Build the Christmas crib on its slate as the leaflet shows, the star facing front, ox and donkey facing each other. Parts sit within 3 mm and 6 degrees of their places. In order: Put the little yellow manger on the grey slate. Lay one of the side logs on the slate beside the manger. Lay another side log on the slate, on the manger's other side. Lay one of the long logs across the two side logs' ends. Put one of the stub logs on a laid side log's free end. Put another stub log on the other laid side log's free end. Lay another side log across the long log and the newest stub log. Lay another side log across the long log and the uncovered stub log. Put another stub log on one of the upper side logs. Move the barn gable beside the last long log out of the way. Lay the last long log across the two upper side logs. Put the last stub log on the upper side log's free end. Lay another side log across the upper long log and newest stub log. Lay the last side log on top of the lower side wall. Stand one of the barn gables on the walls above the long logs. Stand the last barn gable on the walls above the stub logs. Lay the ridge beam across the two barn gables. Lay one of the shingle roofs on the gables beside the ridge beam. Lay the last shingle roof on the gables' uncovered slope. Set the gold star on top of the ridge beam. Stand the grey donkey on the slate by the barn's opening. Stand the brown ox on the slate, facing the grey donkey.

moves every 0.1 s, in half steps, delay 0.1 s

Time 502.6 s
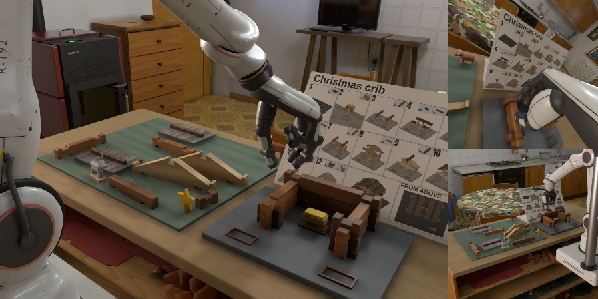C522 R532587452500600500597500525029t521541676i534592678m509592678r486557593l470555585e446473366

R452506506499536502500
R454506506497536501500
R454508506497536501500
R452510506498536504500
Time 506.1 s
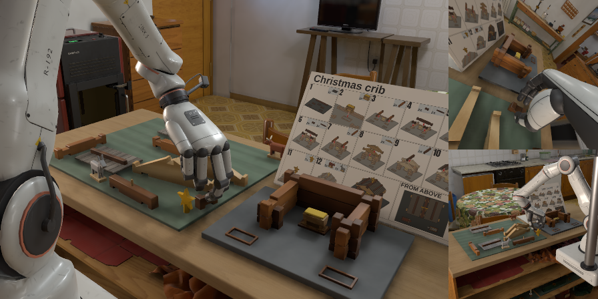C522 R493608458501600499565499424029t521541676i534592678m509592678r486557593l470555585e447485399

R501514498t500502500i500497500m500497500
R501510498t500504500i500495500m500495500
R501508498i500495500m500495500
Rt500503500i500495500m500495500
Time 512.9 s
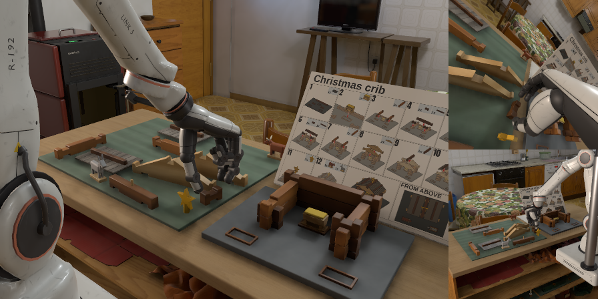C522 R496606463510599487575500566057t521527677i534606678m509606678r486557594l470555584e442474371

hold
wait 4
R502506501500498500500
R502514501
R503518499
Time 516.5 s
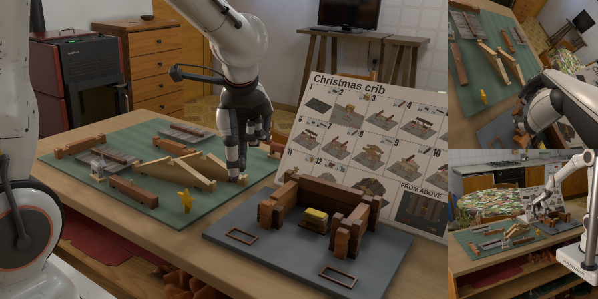C522 R508592452503598482508517598047t521532676i533600678m509600678r485561579l469559572e446473365

R524490475503464508500
R521492476504464506500
R521492476504464506500
R523494477504464506500
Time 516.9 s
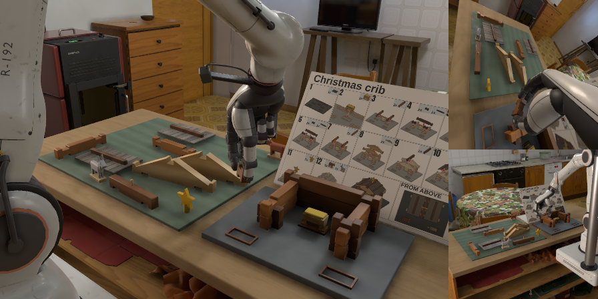C522 R513590448503599487480514597047t521532676i533600678m509600678r485561579l469559572e451474367

R522496475505464504500
R520498474506464502500
R522498475506464501500
R521498476506464501500
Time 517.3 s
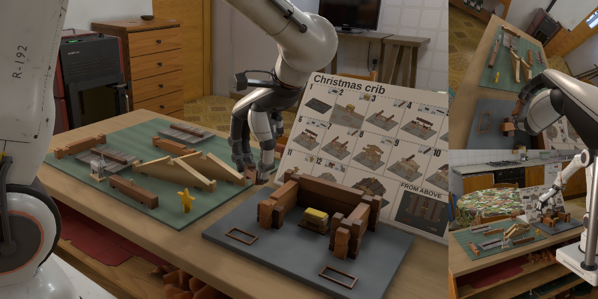C522 R518589444504600493454508589047t521532676i533600678m509600678r485561579l469559572e458476369

R519502476507464499500
R519504476508464497500
R520508474508464497500
R519512476509466495500
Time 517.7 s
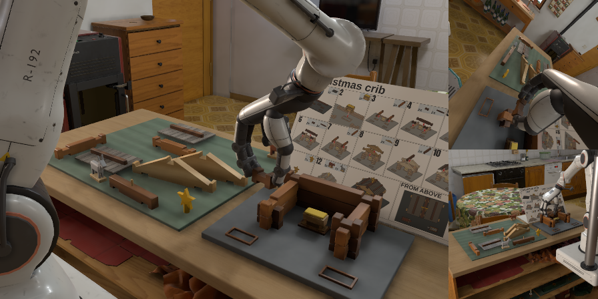C522 R522589439507600503432503573047t521532676i533600678m509600678r485561579l469559572e464478370

R516518478509470495500
R508520486503482497500
R502520494501492498500
R501510498
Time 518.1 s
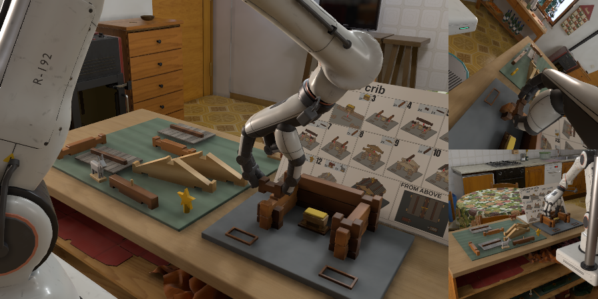C522 R525593436509599510420501560047t521532676i533600678m509600678r485561579l469559572e468480372

R499502497498500499500
hold
R498498499
hold
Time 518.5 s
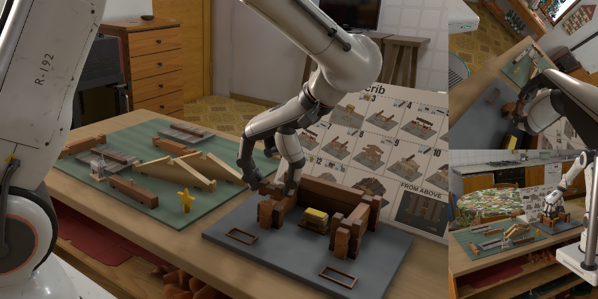C522 R525594436509599509419502559047t521532676i533600678m509600678r485561579l469559572e469480372

hold
hold
R498500499
hold
R498498499
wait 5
R499506497501500503500
R501512498503500503500
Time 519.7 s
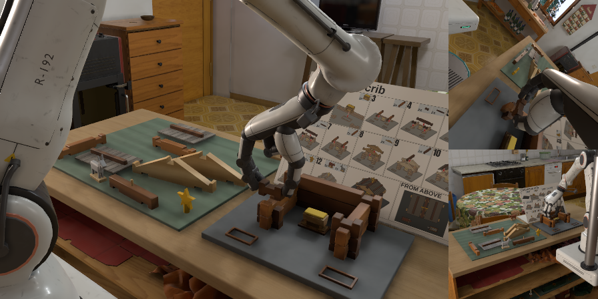C522 R525594437509599509420502559047t521532676i533600678m509600678r485561579l469559572e469480372

R501514498
R499512497502500501500t499510498
R498514499
R498514499t500507499i500496499m500497499
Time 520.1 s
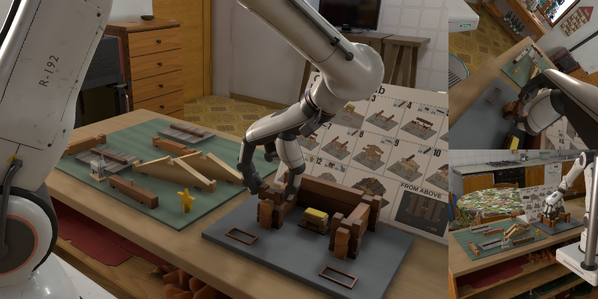C522 R525597436507599511420500559047t521532676i533600678m509600678r485561579l469559572e471481373

R498508499t501502500i500499500m500499500
R498502499t501499500i500501500m500501500
Rt501499500i500502500m500501500
Rt500498500i500502500m500502500
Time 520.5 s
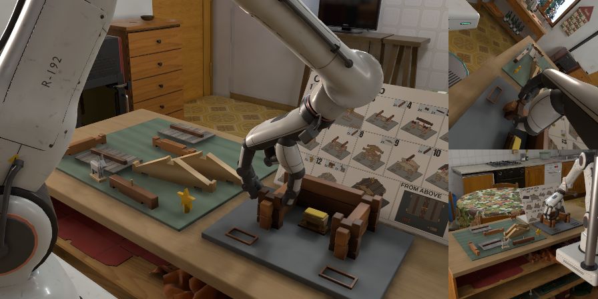C522 R525599437507599511420499559049t521531677i534601678m509601678r485561579l469559572e472482373

R499500497t500498500i500503500m500503500
Rt500495500i500506500m500506500r500499502l500499502
Rt500494500i500506500m500506500
Rr500497508l501497507
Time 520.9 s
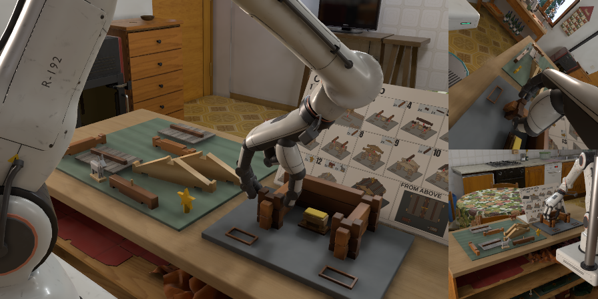C522 R525599436507599511420499559059t521526676i534607678m509607678r486560581l469559573e472482373

Rr500498505l501498505
R498490499r500496506l502497505
R498478499r500498505l501498504
R494466504t501507500i500494500m500494500r500500507l501500506
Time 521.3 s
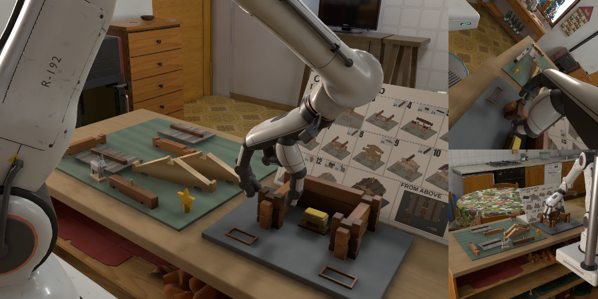C522 R525598436507599511420499559065t521523676i534609678m509609678r486556588l470555580e472482373

R485458511t501512500i500488500m500488500
R466458524t500512500i500488500m500487500
R440468544497500501500t500510500i500489500m500493500
R420480559497502503500t500507500i500494500m500494500
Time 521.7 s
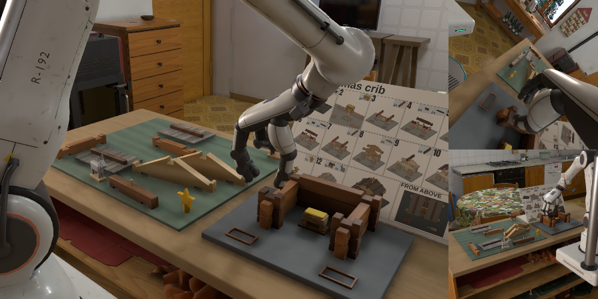C522 R520590441507599511420500559040t521535677i534597678m509596678r486557594l470555585e467479372

R413486565t500503500
R414488563499500502500t500499500i500499500m500499500
R413492565501500503500t500503499i500497499m500497499r500500498l500500499
R413496565501500503500t500502500i500499500m500499500r500500499l500500499
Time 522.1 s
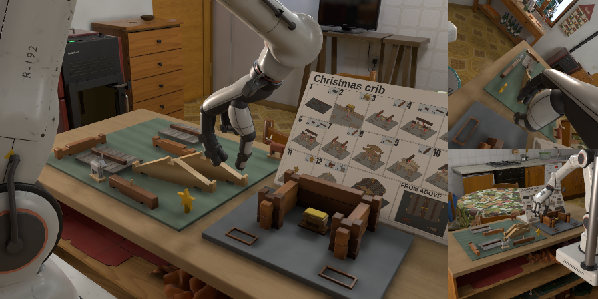C522 R505587453507599508420501560032t522539677i534592678m509593678r486557594l470555585e459477373

R413496565501502503500t500502500i500499500m500498500
R415496566501502503500i500501500m500501500r500500501l500500501
R416498564501500503500
R416500564501500503500
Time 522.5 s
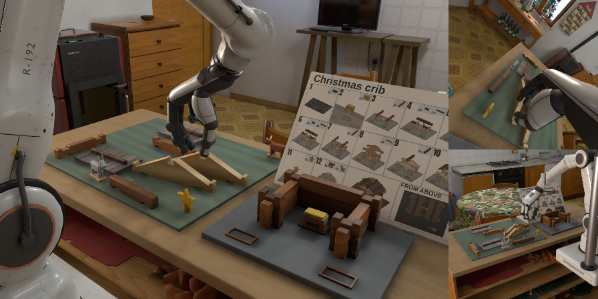C522 R484587469506600505421501561028t522541676i534591678m509591678r486557594l469555585e454476376

R416502564501500503500
R416502564
R414504563503502503500
R414504563500502504500
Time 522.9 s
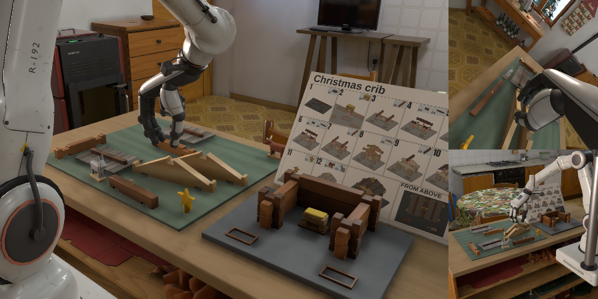C522 R466588484505600504421502561029t522541676i534591678m509592678r486557594l469555585e451478382

R415506566
R418506565
R416508564503500503500
R416508564503502503500
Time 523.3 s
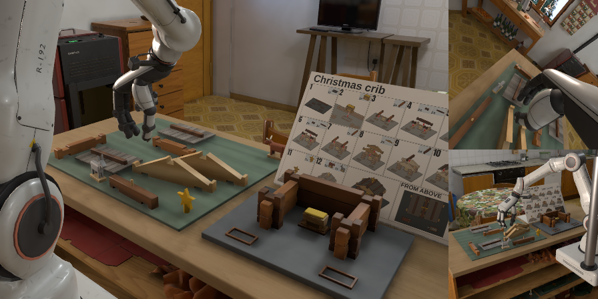C522 R448590498504600502421502561029t522541676i534591678m509592678r486557594l469555585e448480390

R416510564501502503500
R416510564501500503500
R416514564501500503500
R419516563503502503500
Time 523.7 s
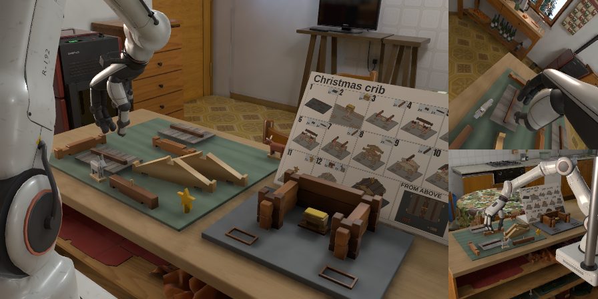C522 R429592512502600500421502562029t522541676i534591678m509592678r486557594l469555585e443485401

R419518563503502503500
R419522563
R419526563501500503500
R425532557
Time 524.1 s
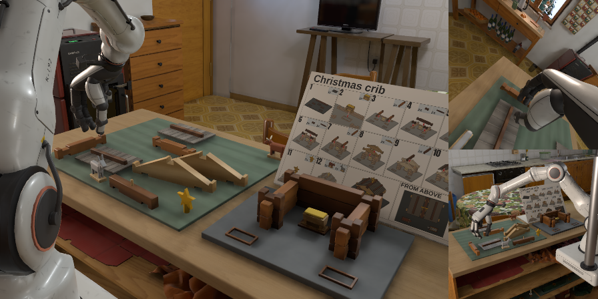C522 R414596525502600499422502562029t522541676i534591678m509592678r486557594l469555585e438494412

R438538548503502503500
R458536532503502503500
R480526517
R493514506
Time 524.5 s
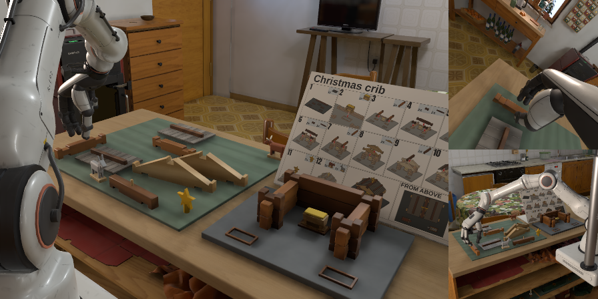C522 R400605536500600497422502563029t522541676i534591678m509592678r486557594l469555585e433504422

hold
hold
R503498499
hold
